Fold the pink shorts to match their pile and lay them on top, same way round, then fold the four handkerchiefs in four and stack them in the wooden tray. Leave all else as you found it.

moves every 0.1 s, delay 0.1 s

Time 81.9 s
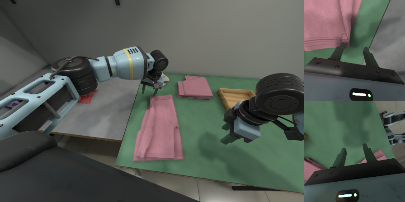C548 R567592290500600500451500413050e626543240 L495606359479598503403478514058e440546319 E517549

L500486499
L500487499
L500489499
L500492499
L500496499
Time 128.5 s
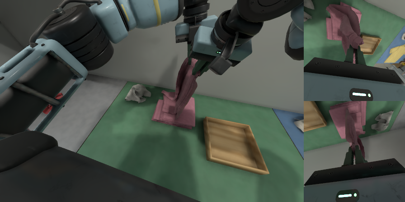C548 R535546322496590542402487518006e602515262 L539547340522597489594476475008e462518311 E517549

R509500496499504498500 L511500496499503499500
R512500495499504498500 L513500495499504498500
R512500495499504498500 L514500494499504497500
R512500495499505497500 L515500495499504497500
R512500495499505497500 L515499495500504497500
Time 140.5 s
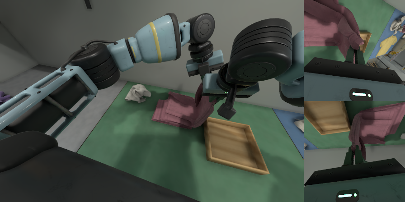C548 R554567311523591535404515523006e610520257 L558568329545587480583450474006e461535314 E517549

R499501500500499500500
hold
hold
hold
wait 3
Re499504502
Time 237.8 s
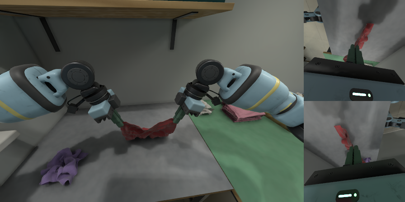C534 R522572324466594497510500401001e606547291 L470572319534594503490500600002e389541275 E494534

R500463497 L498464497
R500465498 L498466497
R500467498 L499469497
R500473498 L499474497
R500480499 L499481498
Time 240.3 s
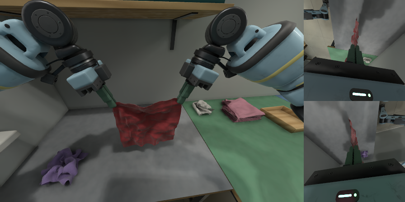C534 R522549322466594496510500401001e601535293 L469548316534594503490500599002e392530275 E494534

hold
hold
hold
hold
hold
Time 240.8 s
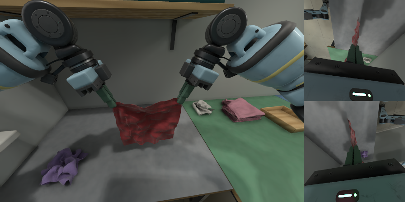C534 R522549322466594496510500401001e601535293 L469548316534594503490500599002e392530275 E494534

hold
hold
hold
hold
R501504493 L501504493
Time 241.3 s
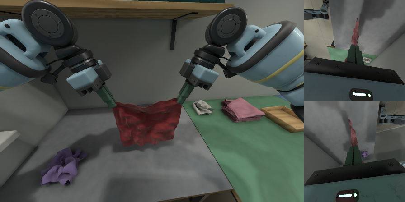C534 R522549322466594496510500401001e601535293 L469548316534594503490500599002e392530275 E494534

R502507485e510501495 L502507486e491502494
R502510481 L502510481e489504493
R502512480 L501512480e490506494
R502515482 L502515482e491508495
R502517485 L501516485e493507496
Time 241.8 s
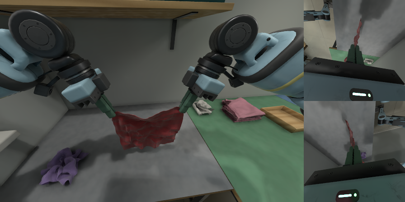C534 R523553314466594497510501401001e606536291 L470553308534594504490500599002e388531273 E494534

R501517489 L501516490e493507496
R501516494 L500517494
R500518500498500500500 L500518500499500499500
R499517507497500500500 L499517507498500499500
R499518513497500499500 L498518513497500500500
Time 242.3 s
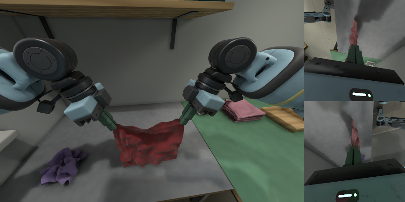C534 R524562310466594495510499401001e609541289 L470562305535594503490501599002e385535271 E494534

R499517517497500499500 L498517517497500500500
R499517518 L499516518497500500500
R498516517499501500500 L499515517498500500500
R498514517499501500500 L498515517498500500500
R498514518498500500500 L498514518
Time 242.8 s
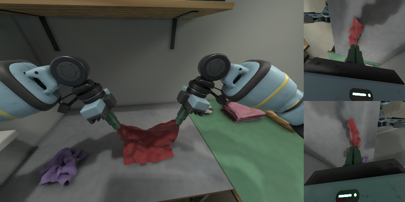C534 R523571319466594491510494401001e606546291 L469571313535594497490506599002e387540273 E494534

R498514519e492502504 L498513519499500500500e505504504
R499514519499500499500 L498513519499499500500e506503504
R499513519499501500500 L498514518498499500500
R498514518499501500500 L498514518
R498514518500500500500 L498514518500500500500
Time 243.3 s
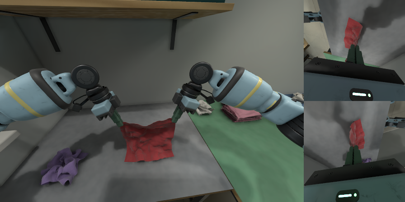C534 R522579329466593488510491401001e602549293 L468579324535594495490510599002e391544277 E494534

R498514518502500500500 L498515518502500500500
R499515518503500500500 L497516518503500500500
R499516517503500500500 L498516517503500500500
R498516518504500500500 L498516517503500501500
R498516517504500500500 L498515517504500501500
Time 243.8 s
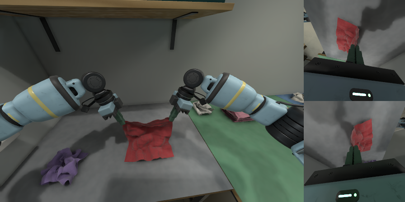C534 R521587339466594491510494401001e597552295 L467587333535594498490506599002e395548279 E494534

R499515515503500500500 L498514516504500500500
R499514514503500500500 L499513514503500500500
R499511511 L499511511
R499508508502501501500 L499508508502500500500
R500504504 L499505504
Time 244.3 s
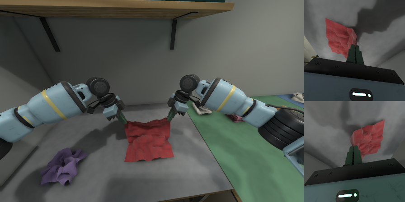C534 R520594346466594496510499401001e594555296 L466594341534594502490501600002e398552280 E494534

Le499496500
hold
hold
hold
hold
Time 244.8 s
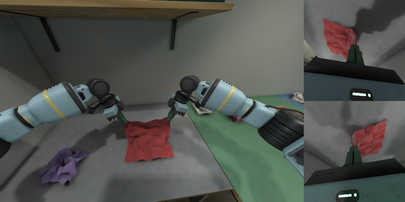C534 R520595347465594497510500400001e594556296 L466595342534594503490500600002e397551280 E494534

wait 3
R499500500501500500500 L500500500501499500500
R499500499503500500500 L500500499503499501500
R500500498505500500500 L500500498505500501500
R500500497506500501500 L501499497506500500500
R500500496506500501500 L501500496506500500500
R500500495506500501500 L501500495506500501500
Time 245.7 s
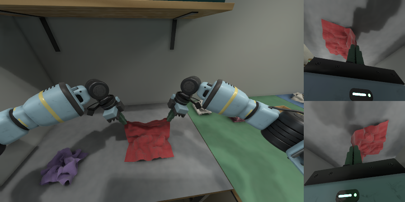C534 R520595346465594503510507401001e597556295 L466595341534594510490493599002e395551279 E494534

R500501494507500501500 L501501495507500501500
R500501493507500500500e512499494 L501501494507500501500
R500501493507500500500e510499495 L500501493507500501500
R500500493507500501500e511500494 L501500493507500501500
R500501492506500501500 L501500492507500500500
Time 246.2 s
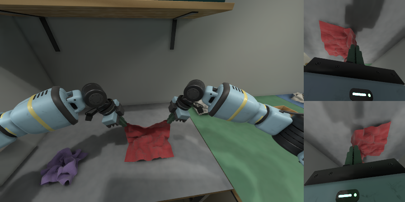C534 R520595343464592515510520402001e603557292 L467595338532592522490481598002e390551275 E494534

R500501491507500501500 L502501492507500500500
R500502491507500501500 L501502491507500501500
R500503490507500501500 L502503490507500501500
R501505488507499501500 L502505488507500501500
R501508486507499501500 L502508487507500500500
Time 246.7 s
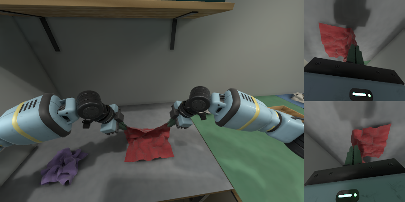C534 R520596338463589527509532406001e608558288 L467596333531589534490468594002e385552272 E494534

R501510486506500501500 L502510486507500500500
R500512486506500500500 L502512486506500501500
R500513486507500500500 L502512486506500501500
R501512486507500501500 L502512487507500501500
R501512486506500501500 L503512487506500501500
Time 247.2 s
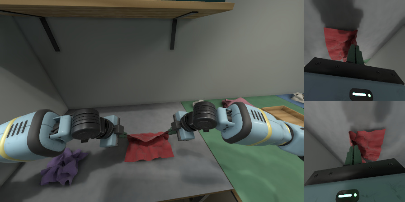C534 R520601331462584538509544411001e614562283 L468601325530584545491456589002e381556268 E494534

R499512487505500500500 L504512488505500500500e497506496
R499513488504500500500 L503512489504500500500
R498513488504500501500 L503512489504500501500
R498513488504500501500 L504513488504500501500
R499513488504500500500 L504513489505500500500
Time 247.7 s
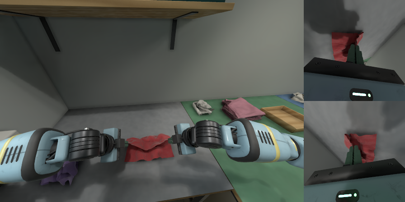C534 R520608324461580546508553415001e617567279 L470608319529580552491448585002e380561266 E494534

R499514489504499500500 L503514490505500500500
R500514490504500500500 L502514491504500501500
R500513491504500500500e502507495 L502513492503500501500
R501512493503500500500 L502512493503500500500
R501510495503500501500 L501510494503500500500
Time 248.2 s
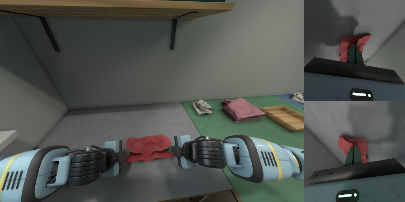C534 R520616318460576552508559420001e618572276 L471615314528576558492441580002e380568264 E494534

R501508496 L500508495
R500504497501500500500 L500504498501500500500
hold
hold
hold
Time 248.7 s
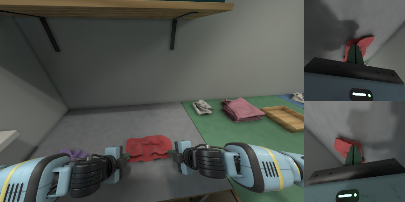C534 R520619316460574554508561421001e618575275 L472619312528574561492439579002e380571262 E494534

R501502500 L499502499
R501503499500500500510 L499503498500500500510
hold
hold
hold
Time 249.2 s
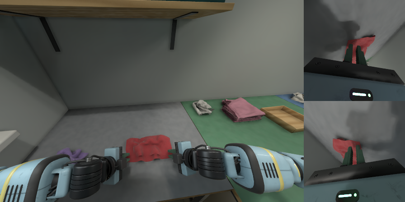C534 R520620316460574554508561421011e618575274 L472620311528574561492439579012e380571262 E494534

hold
R501500499 L500500499
R502500497 L499500497
R504500494498500500500 L497500493498500500500
R507499491496500500500 L495500489496500500500
R509499488494500499500 L493499487494500499500
R511498486492500499500 L492498485492500499500
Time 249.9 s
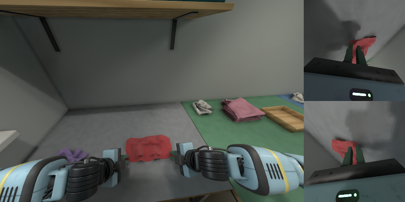C534 R522620314460576552508559420011e620574273 L470620308528576559492441580012e379571261 E494534

R510494487491500499500 L491495485491500499500
R510489490490500499513 L491489487489500499513
R510480495487501496500 L492479492487499501500
R510470499485503493500 L491470496485498504500e499469510
R508463503485503492500 L491465501483498505500e504466514
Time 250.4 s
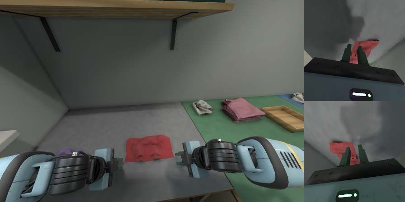C534 R528615308463585537509543410024e624567272 L466614302529585544490457590025e375564259 E494534

R507463505486502493500 L492464504484498504500e507471513
R504477503491501496500 L496476502490499502500e505482508
R501492501496500498500
hold
hold
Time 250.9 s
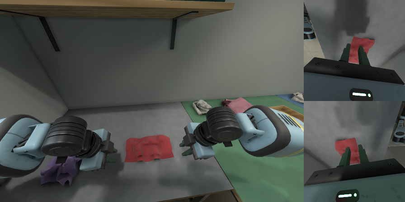C534 R531600309473594520510524403024e620558279 L463600302523594525490476597025e376552264 E494534

hold
B500496500
B499489500
B499481500
L502499500500500501500 B499474500
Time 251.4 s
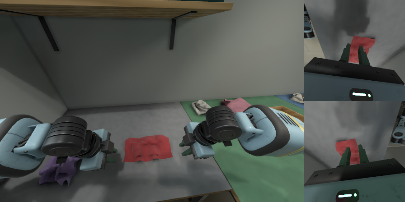C534 R531600309473594520510523403024e620558279 L463600302523594525490476597025e376552264 E494534

B500470500
B500468501
B499469501
B499471500
B499475500
